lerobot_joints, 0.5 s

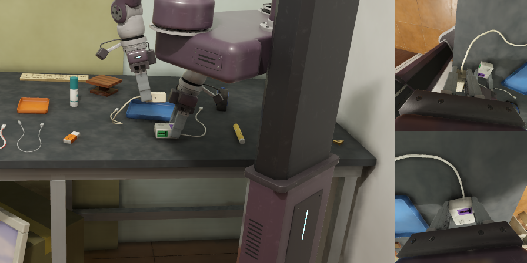R joints -24 49 64 83 -13 -30 -14, 290 -56 25, 16 20 -97, -78 63 0, 50. L joints -18 18 67 84 23 27 -131, 279 74 158, -28 -9 -95, 77 -62 -17, 21. Torso joints 878. Base. Camera -712 1005 630, 60 -70 -38, -73 -68 9
{"right_j1.pos": -24.4, "right_j2.pos": 49.1, "right_j3.pos": 64.3, "right_j4.pos": 82.7, "right_j5.pos": -13.4, "right_j6.pos": -30.5, "right_j7.pos": -14.0, "right_grip.pos": 53, "left_j1.pos": -18.4, "left_j2.pos": 17.8, "left_j3.pos": 67.5, "left_j4.pos": 83.6, "left_j5.pos": 23.2, "left_j6.pos": 26.9, "left_j7.pos": -131.3, "left_grip.pos": 22, "t1.pos": 878.2, "forward.pos": 0.0, "left.pos": 0.0, "turn_left.pos": 0.0}

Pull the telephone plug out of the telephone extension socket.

{"right_j1.pos": -24.6, "right_j2.pos": 50.4, "right_j3.pos": 64.3, "right_j4.pos": 81.6, "right_j5.pos": -13.2, "right_j6.pos": -30.8, "right_j7.pos": -14.1, "right_grip.pos": 42, "left_j1.pos": -18.4, "left_j2.pos": 17.9, "left_j3.pos": 67.5, "left_j4.pos": 83.5, "left_j5.pos": 23.2, "left_j6.pos": 26.9, "left_j7.pos": -131.3, "left_grip.pos": 0, "t1.pos": 878.2, "forward.pos": 0.1, "left.pos": 0.0, "turn_left.pos": 0.0}
